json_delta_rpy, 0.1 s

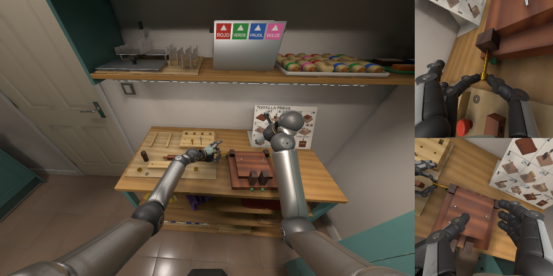R 661 -291 264, 56 -3 -83, 33 -91 25, 53, tips 0 -36 145, 23 35 147, 0 35 147, -23 35 146. L 746 -77 59, 53 -66 -53, -76 -10 -64, 8, tips 0 13 144, 23 -78 145, 0 -13 146, -23 -78 145. Base. Head 0 41. Camera 141 -1 727, 75 0 -66, 0 -100 0

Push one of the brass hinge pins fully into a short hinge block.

{"left": {"grip": 0.00}}
